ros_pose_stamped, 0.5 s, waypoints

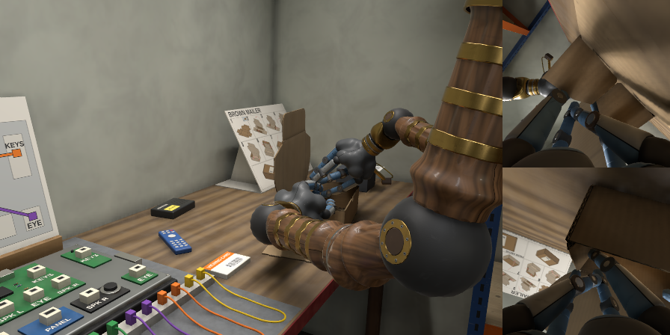R 748 -216 75, 70 18 -69, -1 97 25, 0, tips 0 27 161, 24 -6 188, -1 36 190, -36 4 191. L 638 -66 71, 40 -90 -13, -5 12 -99, 0, tips 0 -28 161, 31 -5 189, -1 -36 190, -31 -3 189. Base. Camera -68 725 401, 76 -62 -22, -63 -78 1
right_pose: {position: {x: 0.7481, y: -0.2160, z: 0.0755}, orientation: {x: 0.045, y: 0.917, z: 0.116, w: 0.378}}
right_gripper: {position: 0.0000}
right_thumb: {thumb_x: 0.0000, thumb_y: 0.0268, thumb_z: 0.1607}
right_index: {index_x: 0.0242, index_y: -0.0059, index_z: 0.1877}
right_middle: {middle_x: -0.0013, middle_y: 0.0355, middle_z: 0.1904}
right_ring: {ring_x: -0.0355, ring_y: 0.0040, ring_z: 0.1905}
left_pose: {position: {x: 0.6382, y: -0.0657, z: 0.0710}, orientation: {x: -0.157, y: 0.737, z: -0.643, w: 0.138}}
left_gripper: {position: 0.0000}
left_thumb: {thumb_x: 0.0000, thumb_y: -0.0276, thumb_z: 0.1609}
left_index: {index_x: 0.0308, index_y: -0.0049, index_z: 0.1888}
left_middle: {middle_x: -0.0009, middle_y: -0.0364, middle_z: 0.1902}
left_ring: {ring_x: -0.0305, ring_y: -0.0033, ring_z: 0.1890}
base: {forward: 0.0000, left: 0.0000, turn_left: 0.000}

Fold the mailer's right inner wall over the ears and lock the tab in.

right_pose: {position: {x: 0.7468, y: -0.2147, z: 0.0663}, orientation: {x: 0.027, y: 0.943, z: 0.077, w: 0.321}}
right_thumb: {thumb_x: 0.0000, thumb_y: 0.0273, thumb_z: 0.1595}
right_index: {index_x: 0.0308, index_y: -0.0001, index_z: 0.1891}
right_middle: {middle_x: -0.0014, middle_y: 0.0326, middle_z: 0.1896}
right_ring: {ring_x: -0.0309, ring_y: 0.0032, ring_z: 0.1891}
left_pose: {position: {x: 0.6331, y: -0.0648, z: 0.0550}, orientation: {x: -0.149, y: 0.724, z: -0.659, w: 0.139}}
left_thumb: {thumb_x: 0.0000, thumb_y: -0.0300, thumb_z: 0.1592}
left_index: {index_x: 0.0357, index_y: 0.0177, index_z: 0.1889}
left_middle: {middle_x: -0.0009, middle_y: -0.0344, middle_z: 0.1900}
left_ring: {ring_x: -0.0383, ring_y: 0.0219, ring_z: 0.1895}
